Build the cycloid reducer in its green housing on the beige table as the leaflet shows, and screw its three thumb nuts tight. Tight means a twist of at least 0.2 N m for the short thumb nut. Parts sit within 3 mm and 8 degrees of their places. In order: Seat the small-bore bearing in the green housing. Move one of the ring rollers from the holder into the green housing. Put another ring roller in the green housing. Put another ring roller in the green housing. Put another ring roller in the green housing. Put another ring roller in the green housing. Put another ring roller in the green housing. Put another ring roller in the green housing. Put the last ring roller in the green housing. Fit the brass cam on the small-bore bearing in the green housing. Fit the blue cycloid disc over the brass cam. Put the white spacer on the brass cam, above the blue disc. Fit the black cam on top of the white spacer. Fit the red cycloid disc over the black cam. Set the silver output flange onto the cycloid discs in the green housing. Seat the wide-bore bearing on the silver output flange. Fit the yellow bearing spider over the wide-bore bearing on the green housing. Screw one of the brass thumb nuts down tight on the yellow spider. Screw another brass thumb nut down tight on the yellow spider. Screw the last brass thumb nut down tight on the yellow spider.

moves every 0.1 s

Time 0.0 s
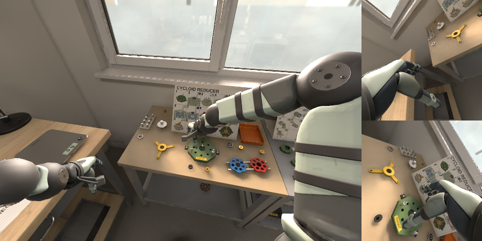C542 R511621357500600500474500597080t513490603i518589604m503590605r489590602e557525298 L427612307500600500526500403081t513510603i518411604m503411605r489410602e393529241 E484541

R500499499 L501499499
B502501496
B507502487
R501500500 L500500500 B514504474
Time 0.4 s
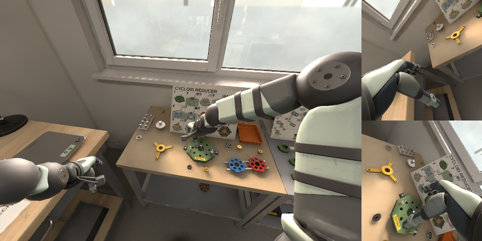C542 R511621358500600501474499597080t513490603i518589604m503590605r489590602e556525299 L427612308500600501526501403081t513510603i518411604m503411605r489410602e393529240 E484541

B521505460
B527507448
B533508439
B537509432
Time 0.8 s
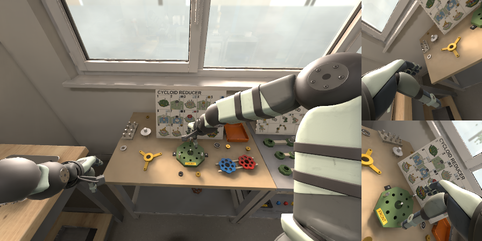C542 R511621358500600500474500597080t513490603i518589604m503590605r489590602e556525298 L427612308500600500526500403081t513510603i518411604m503411605r489410602e394530237 E484541

B540509426
B541509423
B542509422
B540509424
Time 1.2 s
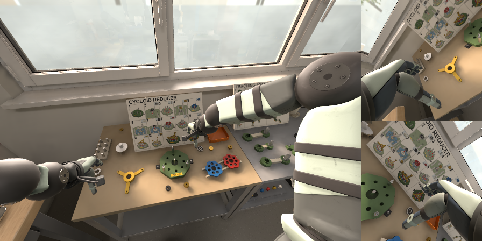C542 R511621357500600500474500597080t513490603i518589604m503590605r489590602e556525298 L427612307500600500526500403081t513510603i518411604m503411605r489410602e394529236 E484541

B538509428
B534508436
B530507444
B523506456
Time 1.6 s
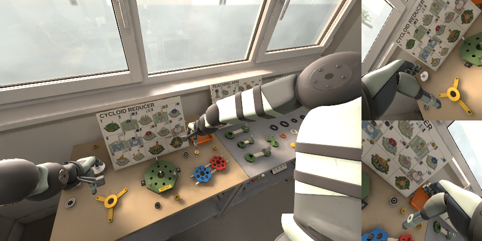C542 R511621357500600500474500597080t513490603i518589604m503590605r489590602e556525297 L427612307500600500526500403081t513510603i518411604m503411605r489410602e394529237 E484541

B517505468
B510503481
hold
hold
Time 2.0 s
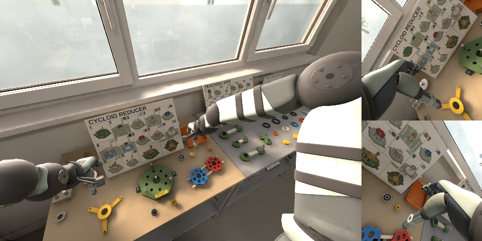C542 R511621357500600500474500597080t513490603i518589604m503590605r489590602e557524297 L427612307500600500526500403081t513510603i518411604m503411605r489410602e393529240 E484541

hold
hold
hold
L500500500
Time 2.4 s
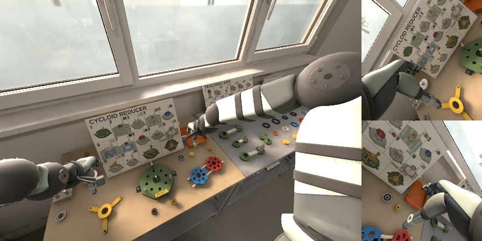C542 R511621357500600500474500597080t513490603i518589604m503590605r489590602e557525298 L427612307500600500526500403081t513510603i518411604m503411605r489410602e393529241 E484541

hold
hold
hold
hold
E501500
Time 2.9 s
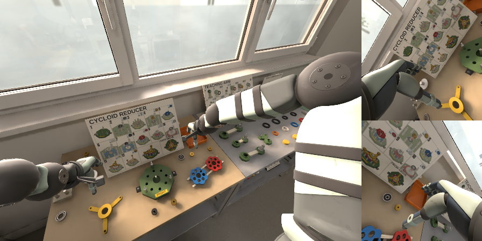C542 R511621357500600500474500597080t513490603i518589604m503590605r489590602e557525298 L427612307500600500526500403081t513510603i518411604m503411605r489410602e393529241 E484541

E514508
E542523
E573541
E594552
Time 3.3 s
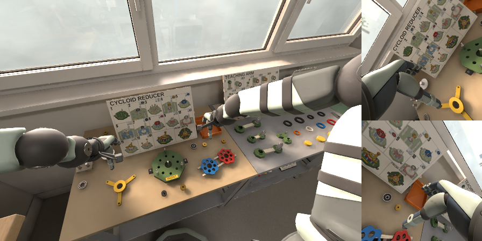C548 R534619354500600500492500600080t513490603i518589604m503590605r489590602e568523287 L442610320500600500507500400081t513510603i518411604m503411605r489410602e397527261 E495547

E593551
E570538
hold
hold
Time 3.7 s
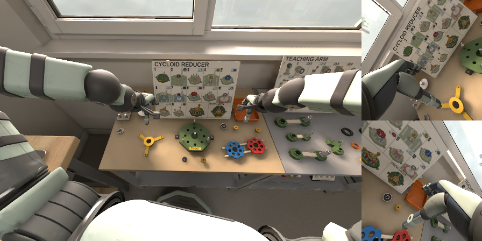C557 R568616340500600500521500598080t513490603i518589604m503590605r489590602e581520267 L470607334500600500479500402081t513510603i518411604m503411605r489410602e410525290 E512556

hold
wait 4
Rm500499500
Ri498500500m500484499r500491501
Ri496500500m500463488r500464495
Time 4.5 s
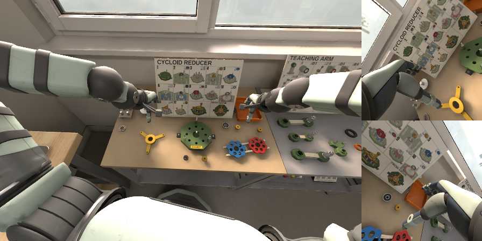C557 R569616339500600500522500598080t513490603i517589604m503586605r489588602e582520266 L471607334500600500478500403081t513510603i518411604m503411605r489410602e410524291 E512556

Ri496500500m501453468r502446473
Ri497500500m502464463r502457456
Rm501484473r502480460
Rm501496488
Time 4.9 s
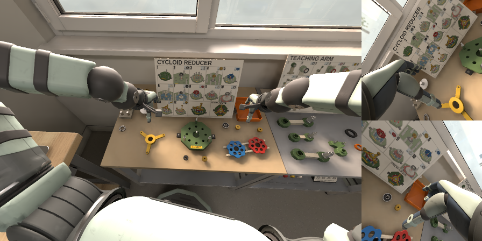C557 R569616339500600500522500598061t513490603i513589604m505537569r491534563e582520266 L471607334500600500478500403081t513510603i518411604m503411605r489410602e410524291 E512556

Rm500499494
Rm500500496r500500498
R499504500500498500500t500503501i500497501m500500497r500500499
R496510502500494500500t500507501i500493501
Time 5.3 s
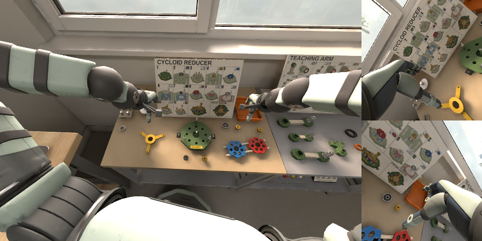C557 R569617339500600500521500598060t513490603i513588604m505537563r491534556e582520266 L471607334500600500478500403081t513510603i518411604m503411605r489410602e410524291 E512556

R494516504500489500500t500510501i500490501
R494519505500484500500t500511500i500490500
R494521504500481500500t500511500i500490500
R494522504501481500500t500511500i500490500
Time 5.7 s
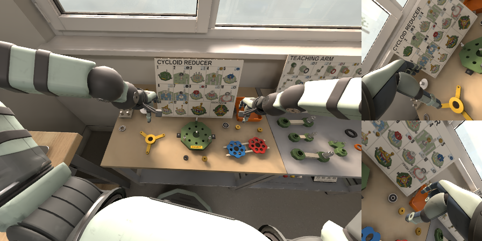C557 R566625341501600500500500600041t513503604i513575605m505537562r491534556e585526270 L471607334500600500478500403081t513510603i518411604m503411605r489410602e410524291 E512556

R494521504501481500500t500506500i500494500
R494521504500480501500t500505500i500495500
R494521505500480501500t500503500i500496500
R493522505501481500500t501514499i501485499m500500498r500500498
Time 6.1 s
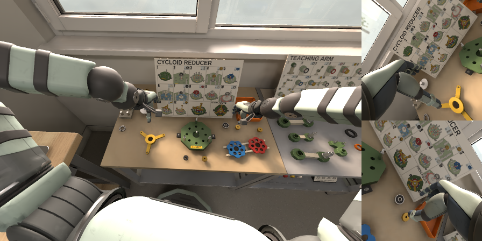C557 R563634344500600500472500596029t513510604i513568605m505537562r491534556e589534275 L471607334500600500478500403081t513510603i518411604m503411605r489410602e410524291 E512556

R493522504501481500500t500501500i499500500m501500500r500500499
R493521504500481500500i499503500m500500501
R494521505500482500500m500500501r500500501
R493521505500485500500
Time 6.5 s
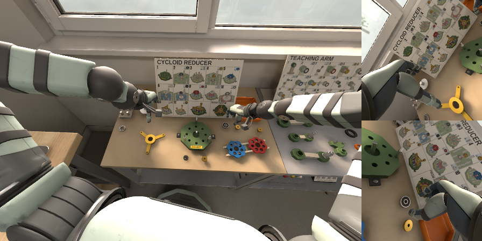C557 R561644346500600500447500585027t513512604i512566605m505537562r491534555e589543280 L471607334500600500478500403081t513510603i518411604m503411605r489410602e410524291 E512556

R494520504500490500500
R496516502
R498510500
hold
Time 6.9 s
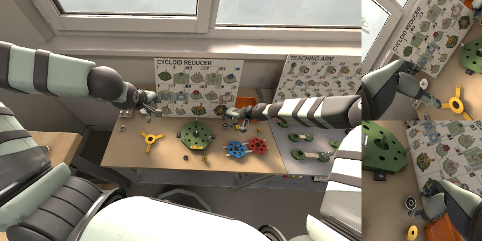C557 R559651347500600500439500580028t513511604i512567605m505537562r491534555e588549284 L471607334500600500478500403081t513510603i518411604m503411605r489410602e410524291 E512556

hold
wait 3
R500498499
hold
hold
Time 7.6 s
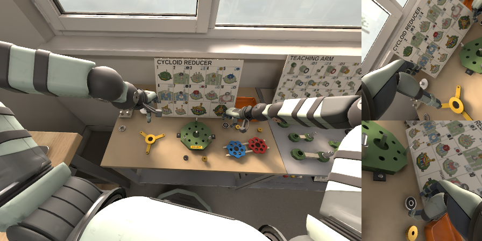C557 R559651347500600500440500580028t513511604i512567605m505537562r491534555e588549284 L471607334500600500478500403081t513510603i518411604m503411605r489410602e410524291 E512556

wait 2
Li501500500r500509501
Lm501500500r500536496
Li502500500m502500500r502554473
Lr502544457
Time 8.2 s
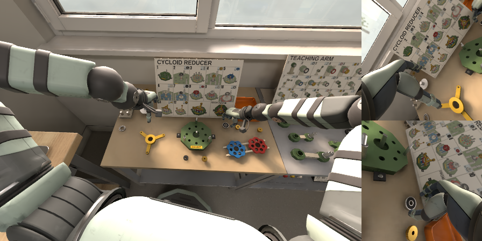C557 R559651347500600500440500580028t513511604i512567605m505537562r491534555e588549284 L471607334500600500478500403081t513510603i519411604m505411605r490457588e410524291 E512556

Lr502521462
hold
hold
R500501499 Lr500500496
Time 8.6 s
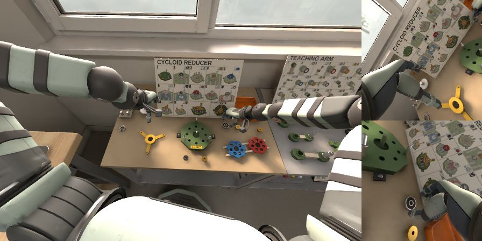C557 R559651347500600500440500580028t513511604i512567605m505537562r491534555e588549284 L471607334500600500478500403081t513511603i520411604m505411605r491467559e410524291 E512556

R499507499 Lr500499496
R498514498
R498515498500499501500
R499512499
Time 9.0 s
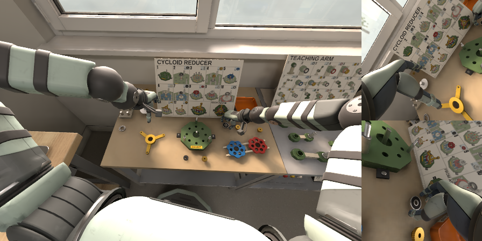C557 R558656347500600500439500579028t513511604i512567605m505537562r491534555e588552285 L471607334500600500478500403081t513511603i520411604m505411605r491466555e410524291 E512556

hold
R500501499
hold
hold
Rt500504500i500497500 L496502502500501500500t500497501i500506501m500503500
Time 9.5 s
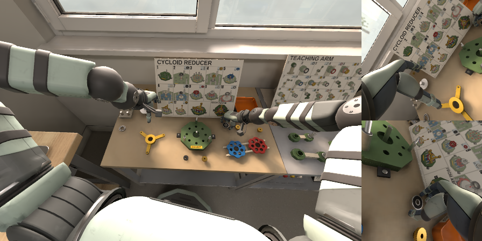C557 R558657347499600500439500579028t513511604i512567605m505537562r491534555e588554286 L471607334500600500477500403081t513511603i520411604m505411605r491466555e410524291 E512556

Rt500506500i500495500 L490505505500502500500t500493501i500510501m500507500
L484511509500506500500t500490501i500512501m500510500
Rt500505500i500495500 L480515511500511500500t500489500i500511500m500511500
Rt500504500i500495500 L478517512500513500500t500490500i500510500m500511500
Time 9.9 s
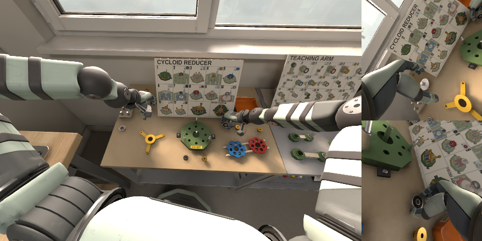C557 R558657347499600500439500579020t513517605i512562605m505537562r491534555e588554286 L464612338500600500467500406062t513499604i520426606m505422605r491466555e401532290 E512556

Rt500499500i500498500 L477517513500513500500t500489500i500510500m500511500
Rt500505499i501495499 L478517513500514500500t500489500i500511500m500511500
Rt501511498i502490498m500500497r500500498 L479517513500514500500t500488500i500511500m500511500
Rt501515497i502487497 L479516512501514500500t500489500i500511500m500511500
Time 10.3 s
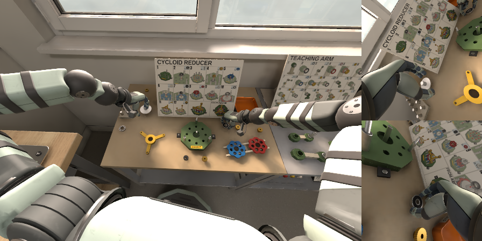C557 R558657347500600500439500579018t513518604i513560605m505537561r491534555e588554286 L455619345500600500449500414036t513486605i520439606m505436605r491466555e389546287 E512556

R499498499r500500497 L478516512501514500500t500490500i500506500m500511500
R492492496t501515497i501486497m500500497 L478516513500513500500t500495500i500504500m500505500
R482485492501498500500r500500498 L479516513500513500500t500497500m500504500
R469480487500494500500m500500497r500500498 L478516513500514500500i500502500
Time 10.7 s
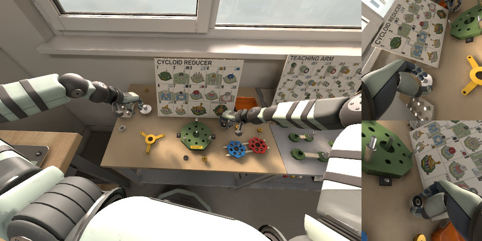C557 R553653345500600500437499578017t513518605i513560605m505537557r491534552e587551285 L445627351500600500433500425022t513479605i520444606m505444605r491466555e384554284 E512556

R459478483500491500500m500500497r500500498 L478516512500514500500t500494499i500504499m500504499r500500499
R453477482500490500500e483480500 L478516513501513500500t500498500i500500499m500501500r501500500
R452478481500490500500m500500498r500501498e482482501 L478517513501513500500i500499500
R454481481500490500500 L479516513500513500500r500500501
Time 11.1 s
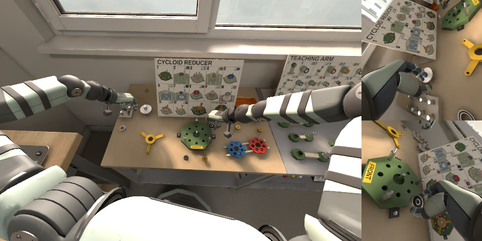C557 R533644338500600500427499568017t513518605i513560605m505537555r491534550e580542285 L436634357500600500420501440018t513477605i520445605m505446605r492466555e385557286 E512556

R456484482500491500500m500501498r500501498 L479515513500513500500m500499500
R462491484499493500500 L480515512500512500500
R469497487499496500500 L481514511501510500500
R481504492500498501500r500501499 L484512509501506501500
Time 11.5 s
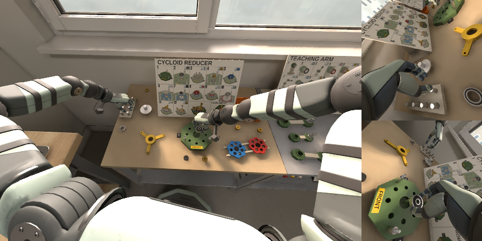C557 R518642332500600499421500562018t513518605i513560605m505538553r491535548e572538287 L428641362501600500411501454019t513477605i520445605m505445605r492466556e389558292 E512556

R492508496 L488509506500502501500
R499506498 L493507503
L497505502
hold
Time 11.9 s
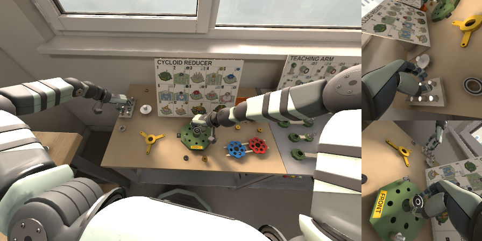C557 R517644332499600500421500561018t513518605i513560605m505538553r491536547e570540288 L425644364500600500411500454019t513477605i520445605m505445605r492466556e391559295 E512556

hold
hold
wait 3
L501498497
hold
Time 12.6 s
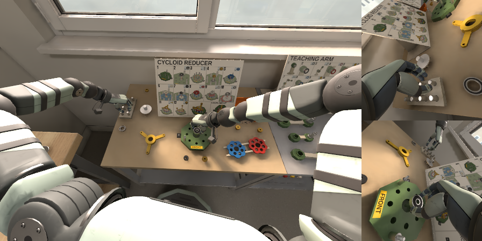C557 R517644332499600500421500561018t513518605i513560605m505538553r491536547e571540288 L425644364500600500411500454019t513477605i520445605m505445605r492466556e391559295 E512556

L501498498
hold
hold
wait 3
R501501499
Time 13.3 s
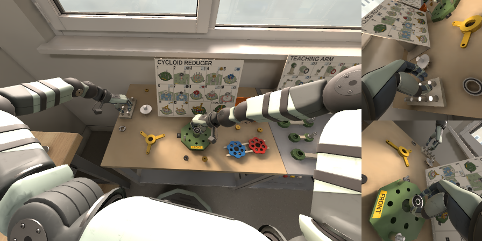C557 R517644332499600500421499561018t513518605i513560605m505538553r491536547e571540288 L425644364500600500411500454019t513477605i520445605m505445605r492466556e391559295 E512556

R501502499
R501503499
R501502499
R501502499
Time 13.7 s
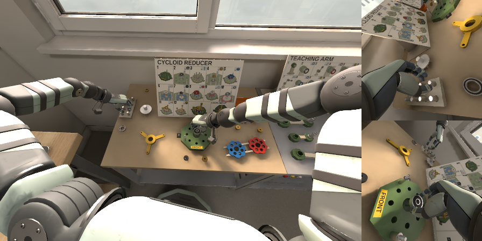C557 R517645332499600500421500561018t513518605i513560605m505538553r491536547e571541289 L425644364500600500411500454019t513477605i520445605m505445605r492466556e391559295 E512556

R501502498
R500502498
R500503499
R500504499
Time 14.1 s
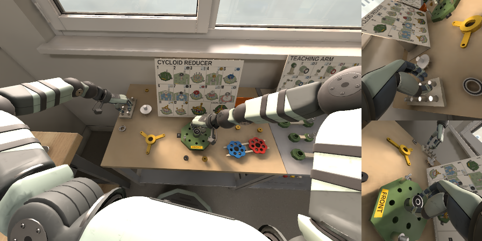C557 R517647332499600500421500561018t513518605i513560605m505538553r491536547e570542289 L425644364500600500411500454019t513477605i520445605m505445605r492466556e391559295 E512556

R501505499
R501505499501500500500
R501505499
R501504499
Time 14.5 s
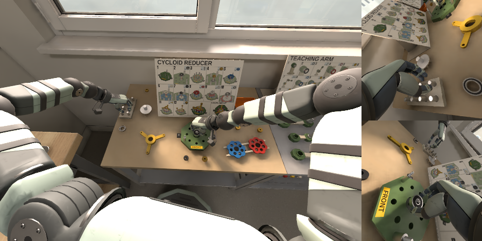C557 R517649332499600500421499561018t513518605i513560605m505538553r491536547e570544290 L425644364500600500411500454019t513477605i520445605m505445605r492466556e391559295 E512556

R501504499
R500504499
R500505499
R501505499
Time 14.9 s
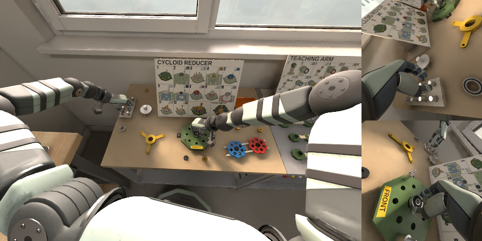C557 R517651332499600501421499561018t513518605i513560605m505538553r491536547e570545291 L425644364500600500411500454019t513477605i520445605m505445605r492466556e391559295 E512556

R501505499
R501503499
hold
hold
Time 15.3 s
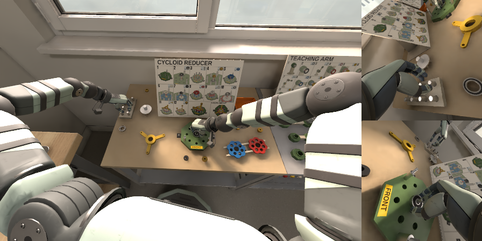C557 R517653332499600500421499561018t513518605i513560605m505538553r491536547e570547291 L425644364500600500411500454019t513477605i520445605m505445605r492466556e391559295 E512556

Rt501511498i501489498 L501506500
Rt500504499i500496499 L502513502501500499500
Rt500499500i500501500 L502514501
L501510500
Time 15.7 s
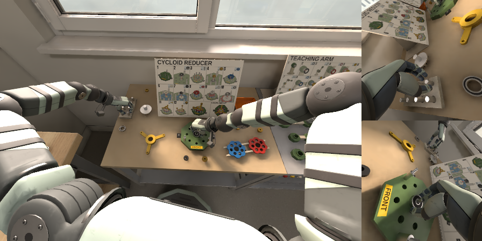C557 R517653332499600500421499561020t513517605i512562605m505538553r491536547e570547291 L425649364501600501411501454019t513477605i520445605m505445605r492466556e391561296 E512556

Rt500499500 L500505499
Ri500501500
Rt500497500i500503500
Rt500495500i500504500m500499503r500499503
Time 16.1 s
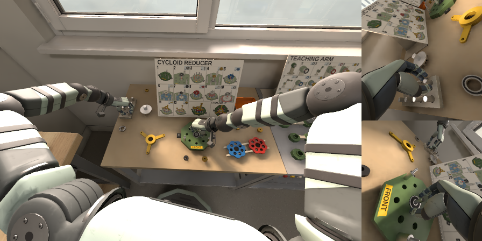C557 R517652332499600501421499561023t513515605i512564605m505538553r491536547e570546291 L425650365501600501411501454019t513477605i520445605m505445605r492466556e392562297 E512556

R500500499t500496500m500500505r500499504
R500498499t500498500m500500505r500499505 Lt500497500i500503500m500503500
R500492499m500500505r500499505 Lt500494500i500505500m500505500
R502483499m500500504 Li500506500m500505500
